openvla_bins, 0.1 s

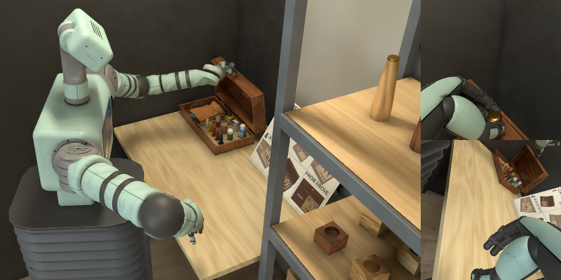R -45 287 1434, 6 82 57, 23 -57 79, 30, tips 13 18 104, 18 60 106, 3 61 105. L 104 -286 2026, 72 24 65, 34 69 -64, 8, tips 12 -29 104, 17 -50 105, 3 -48 105. Base. Camera 1218, 0 -81 -59

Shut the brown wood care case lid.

128 128 128 128 128 128 95 128 128 128 128 128 128 128 128 128 126 128 127 128 128 128 0 128 128 128 128 128 128 128 128 128 128 128 128
